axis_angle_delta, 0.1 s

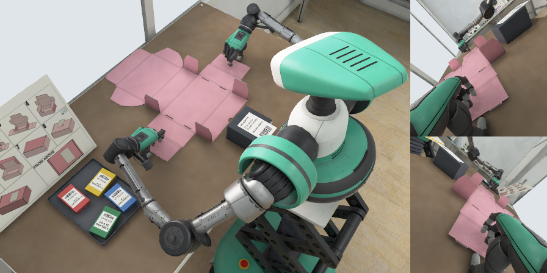R 514 -327 5, -2 28 -96, -6 96 28, 29, tips 15 17 107, 16 78 107, 6 44 74, -10 40 66, -21 39 59. L 488 196 5, 2 -27 -96, -5 96 -28, 30, tips 15 -16 107, 16 -78 108, 6 -44 75, -10 -40 66, -21 -39 60. Base. Camera -107 746 1164, 34 -49 -80, -80 -60 3

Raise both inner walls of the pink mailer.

right position: 0.0 0.7 -0.1; rotation: 0.02 0.90 -0.43 0.1; gripper: 2.9; thumb: 0.0 0.0 0.0; index: 0.0 0.1 0.1; middle: 0.0 0.0 0.0; ring: 0.0 0.0 0.0; little: 0.0 0.0 0.0
left position: 0.0 -0.8 -0.1; rotation: -0.79 0.31 -0.54 0.1; gripper: 3.0; thumb: 0.0 0.0 0.0; middle: 0.0 0.1 -0.1; ring: 0.0 0.0 0.0; little: 0.0 0.0 0.0
base: 0.0 0.0 0.0
